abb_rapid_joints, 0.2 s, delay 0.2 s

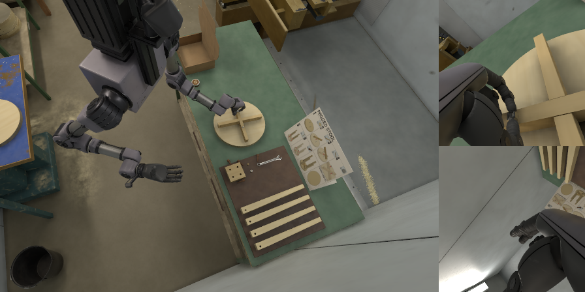R joints -50 15 135 0 25 -172, 310 -285 1374, 53 17 83, 81 18 -56, 96, tips 15 -12 123, 26 105 124, 5 106 125, -16 106 122, -40 102 103. L joints -5 5 76 -32 -57 75, 394 392 926, -2 -1 -100, -51 -86 1, 3, tips 16 -33 108, 22 -58 110, 5 -44 73, -11 -40 65, -27 -38 59. Torso joints 738. Base. Camera 591 -510 2409, -12 38 -92, 91 42 5
T_ROB_R: MoveAbsJ [-49.9,15.3,134.7,0.1,25.4,-172.4], vmax, fine, tool0;
T_ROB_R: g_MoveTo 96.0;
T_ROB_R: Set_thumb [15.1,-12.1,123.1];
T_ROB_R: Set_index [25.9,105.4,124.4];
T_ROB_R: Set_middle [5.0,106.3,125.3];
T_ROB_R: Set_ring [-16.1,106.2,121.7];
T_ROB_R: Set_little [-39.7,102.0,103.2];
T_ROB_L: MoveAbsJ [-5.3,4.9,76.0,-32.3,-56.5,75.2], vmax, fine, tool0;
T_ROB_L: g_MoveTo 2.9;
T_ROB_L: Set_thumb [15.7,-32.7,108.1];
T_ROB_L: Set_index [21.8,-57.7,109.6];
T_ROB_L: Set_middle [5.0,-43.5,73.0];
T_ROB_L: Set_ring [-11.3,-40.1,64.9];
T_ROB_L: Set_little [-27.1,-37.7,58.5];
Set_torso [738.3];
Set_base [0.0,0.0,0.0];

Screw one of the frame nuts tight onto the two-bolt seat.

T_ROB_R: MoveAbsJ [-49.9,15.1,134.6,-0.2,25.4,-172.1], vmax, fine, tool0;
T_ROB_R: Set_thumb [15.0,-12.0,123.1];
T_ROB_R: Set_ring [-16.1,106.2,121.8];
T_ROB_L: MoveAbsJ [-11.4,14.8,84.3,5.0,-37.1,16.7], vmax, fine, tool0;
T_ROB_L: g_MoveTo 0.2;
T_ROB_L: Set_thumb [16.3,-41.6,104.8];
T_ROB_L: Set_index [20.8,-49.1,105.1];
T_ROB_L: Set_middle [5.0,-43.5,68.7];
T_ROB_L: Set_ring [-11.4,-40.1,60.3];
T_ROB_L: Set_little [-27.1,-37.7,54.9];
Set_base [0.1,0.0,0.0];
